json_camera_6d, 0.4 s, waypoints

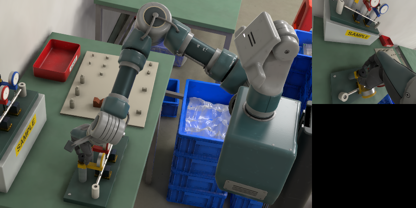R -216 152 1381, -9 74 66, -61 -57 55, 17, tips 15 25 125, 15 69 125, 6 44 74, -10 40 66, -21 39 59. Base. Camera 1183, 10 -74 -67
{"arm": {"position": [-0.216, 0.152, 1.381], "rotation": [-0.787, 0.355, -0.505, -0.610, -0.569, 0.551], "gripper": 0.017, "thumb": [0.015, 0.025, 0.125], "index": [0.015, 0.069, 0.125], "middle": [0.006, 0.044, 0.074], "ring": [-0.010, 0.040, 0.066], "little": [-0.021, 0.039, 0.059]}, "base": [0.000, 0.000, 0.000]}

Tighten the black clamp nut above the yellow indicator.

{"arm": {"position": [-0.216, 0.152, 1.381], "rotation": [-0.056, 0.662, -0.747, -0.994, -0.106, -0.020], "gripper": 0.017, "thumb": [0.015, 0.025, 0.125], "index": [0.015, 0.068, 0.125], "middle": [0.006, 0.044, 0.074], "ring": [-0.010, 0.040, 0.066], "little": [-0.021, 0.039, 0.059]}, "base": [0.000, 0.000, 0.000]}
